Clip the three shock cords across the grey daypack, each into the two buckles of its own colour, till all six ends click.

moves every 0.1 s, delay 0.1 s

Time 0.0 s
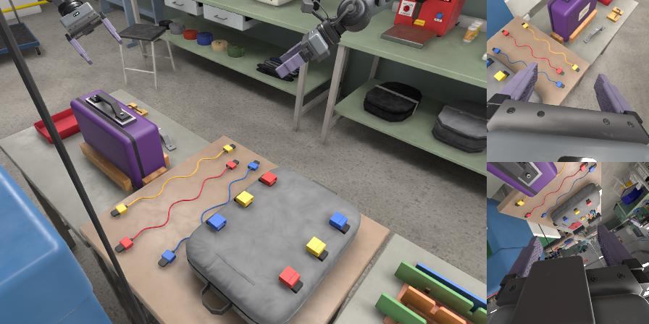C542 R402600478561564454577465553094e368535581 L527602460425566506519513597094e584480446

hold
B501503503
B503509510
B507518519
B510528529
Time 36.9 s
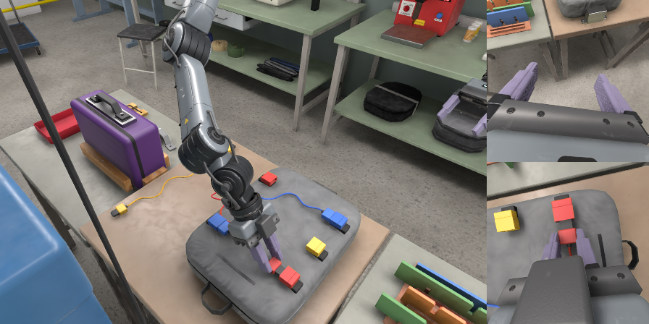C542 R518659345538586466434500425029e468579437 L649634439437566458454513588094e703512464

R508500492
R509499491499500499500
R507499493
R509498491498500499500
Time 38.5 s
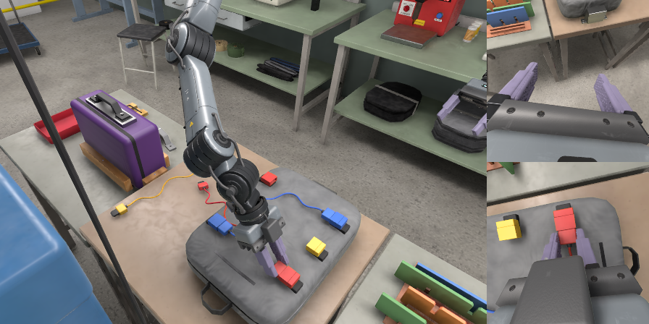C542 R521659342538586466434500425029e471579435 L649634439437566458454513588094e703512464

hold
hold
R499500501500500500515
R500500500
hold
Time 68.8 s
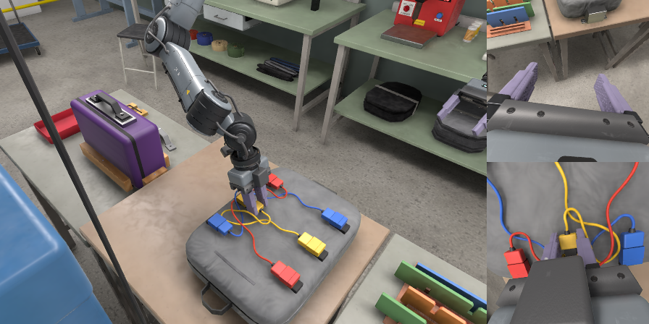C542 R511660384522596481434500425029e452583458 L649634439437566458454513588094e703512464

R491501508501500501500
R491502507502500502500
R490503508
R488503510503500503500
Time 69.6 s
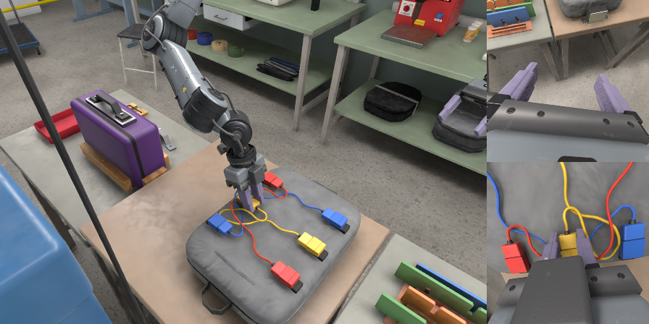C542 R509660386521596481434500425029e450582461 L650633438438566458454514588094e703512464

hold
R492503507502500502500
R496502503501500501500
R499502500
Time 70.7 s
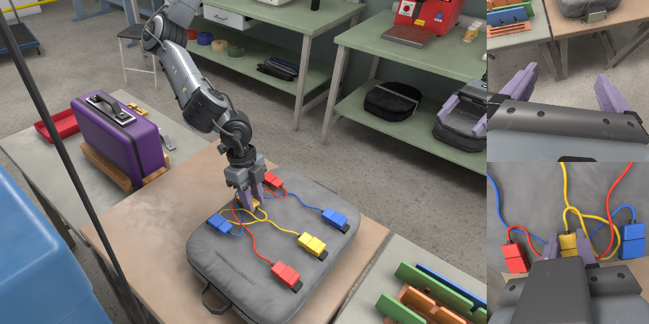C542 R509660386521596481434500425029e451582460 L649634439437566458454513588094e703512464

R499501500
hold
R499501500
hold
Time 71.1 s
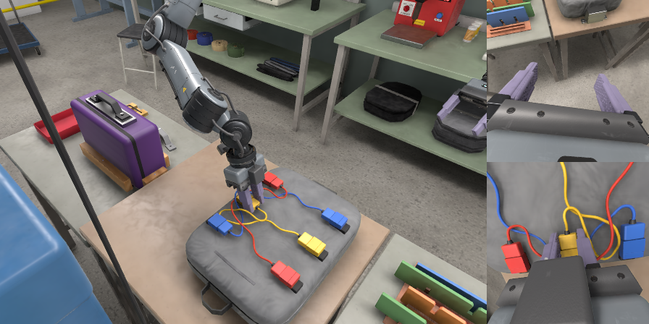C542 R509660386521596481434500425037e450582460 L649634439437566458454513588094e703512464

R499500500
hold
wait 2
R500492500
R500481502
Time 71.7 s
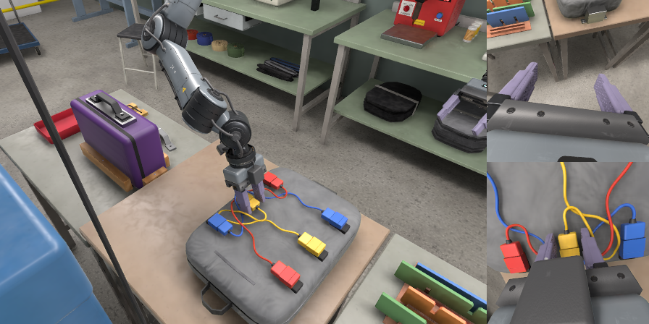C542 R509661387521596481434500425043e450582460 L649634439437566458454513588094e703512464

R499469507
R499461513e486489499
R499459519e477479495
R499460524e471471492
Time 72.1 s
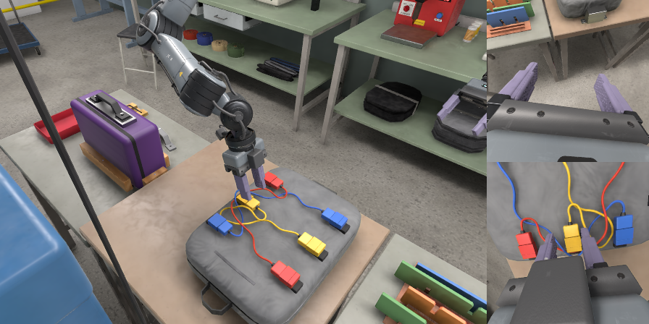C542 R508650389521596481434500425043e446579460 L649634439437566458454513588094e703512464

R499463527e471468493
R499469527e475470495
R499478521e482475495
R500487514e488482496
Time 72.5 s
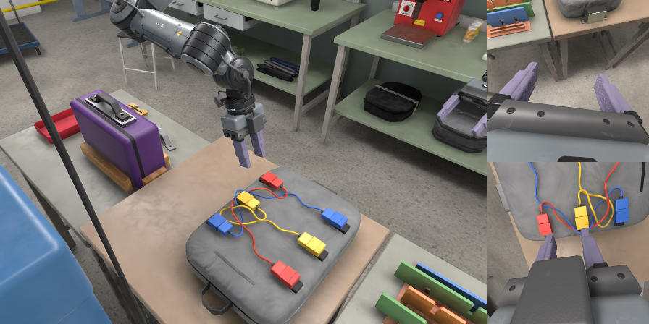C542 R507632400521596481433499425043e434566458 L649634439437566458454513588094e703512464

R501493507e494490497
hold
R500500500
hold
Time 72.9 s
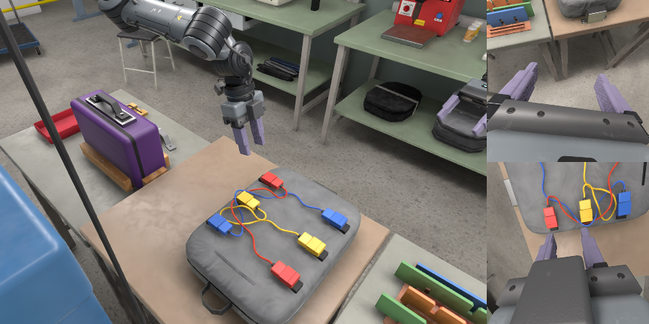C542 R508628404521596481434500425043e431561456 L649634439437566458454513588094e703512463

hold
hold
hold
hold
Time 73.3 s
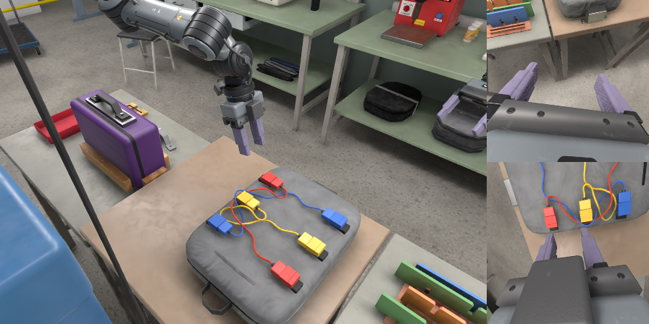C542 R507628404521596481434500425043e431561456 L649634439437566458454513588094e703512463

hold
hold
hold
hold
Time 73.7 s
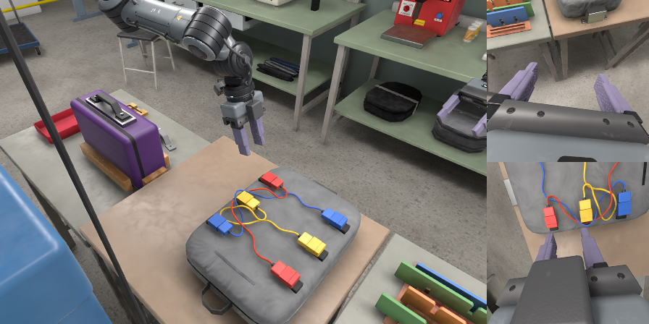C542 R507628404521596481434500425043e431561456 L649634439437566458454513588094e703512463

done
